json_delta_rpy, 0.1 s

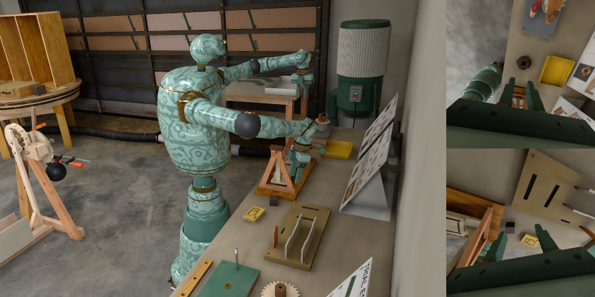R 458 -253 155, -19 -5 -98, 30 -95 0, 58. L 500 410 306, 0 0 -100, 96 -28 0, 24. Base. Camera 438 -1552 872, -19 89 -41, 98 17 -7

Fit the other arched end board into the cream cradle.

{"right": {"position": {"x": -6.1, "y": -27.2, "z": -2.4}, "rotation": {"roll": -0.4, "pitch": 2.0, "yaw": -3.1}}}
